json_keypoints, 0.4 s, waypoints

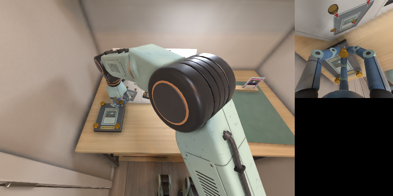R 416 391 58, 0 -1 -100, -81 -59 0, 20, tips 0 -19 146, 16 8 145, -14 8 146. Base. Camera 55 216 570, 62 5 -79, 8 -100 0
{"arm": {"points": [415.6, 392.5, 178.3, 432.3, 403.1, 58.3, 400.0, 379.8, 58.4], "thumb": [0.0, -18.8, 145.5], "index": [16.3, 8.4, 145.5], "middle": [-14.2, 8.3, 145.7]}, "base": [0.0, 0.0, 0.000]}

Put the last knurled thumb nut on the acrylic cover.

{"arm": {"points": [416.6, 391.0, 168.3, 426.5, 397.6, 48.2, 406.2, 383.0, 48.4], "thumb": [0.0, -9.8, 141.6], "index": [6.9, 0.9, 140.5], "middle": [-5.3, 3.2, 141.4]}}
